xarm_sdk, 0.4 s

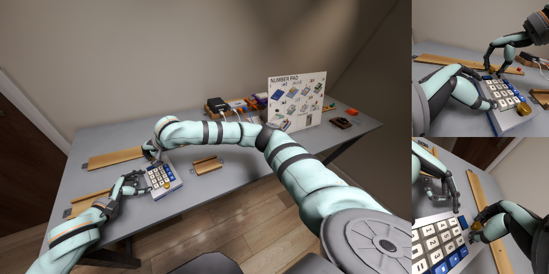R 519 -12 51, -1 -2 -100, 79 61 -2, 24, tips 13 20 105, 20 57 106, 5 57 105. L 451 32 35, 16 -85 -49, -98 -18 -1, 39, tips 16 -4 105, 15 -75 106, 6 -37 61. Base. Camera 173 -36 490, 63 -34 -70, -40 -91 8
right.set_servo_cartesian([519.1, -12.5, 50.6, -178.9, 0.4, 127.9])
right.set_gripper_position(251)
right.move_thumb(13.2, 20.4, 104.8)
right.move_index(20.2, 57.0, 105.5)
right.move_middle(5.2, 56.6, 105.2)
left.set_servo_cartesian([450.8, 31.5, 34.9, -179.1, -60.4, -80.5])
left.set_gripper_position(410)
left.move_thumb(16.5, -4.3, 105.0)
left.move_index(15.3, -74.9, 105.9)
left.move_middle(5.6, -36.8, 60.9)
base.move(0.0, 0.0, 0.0)

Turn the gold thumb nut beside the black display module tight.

right.set_servo_cartesian([520.6, -12.0, 51.0, -179.3, -0.1, 178.7])
right.set_gripper_position(250)
right.move_thumb(13.4, 20.4, 104.8)
right.move_index(20.2, 57.6, 105.5)
right.move_middle(5.2, 57.0, 105.2)
left.set_servo_cartesian([451.5, 31.1, 30.2, -180.0, -59.9, -79.7])
left.set_gripper_position(412)
left.move_thumb(12.2, -4.4, 104.8)
left.move_index(12.2, -74.5, 105.7)
left.move_middle(5.5, -36.7, 61.4)
base.move(0.1, -0.1, 0.0)
